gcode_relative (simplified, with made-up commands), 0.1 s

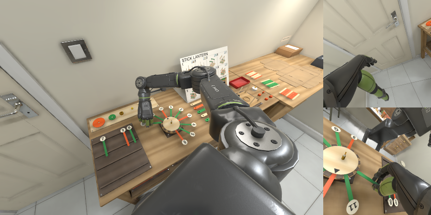R 419 -250 46, -1 10 -100, -86 51 6, 4, tips 15 37 124, 24 56 125, 5 56 125, -10 42 56, -22 42 51. L 325 494 344, 0 0 -100, -100 0 0, 96, tips 15 12 123, 21 -106 124, 4 -106 125, -13 -107 122, -28 -104 102. Base. Head -41 48. Camera 81 -51 606, 50 -44 -74, -66 -75 0

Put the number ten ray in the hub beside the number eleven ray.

T1 G91 G1 X-0.7 Y-0.7 Z-2.0 A0.0 B0.0 C0.0 S0.0
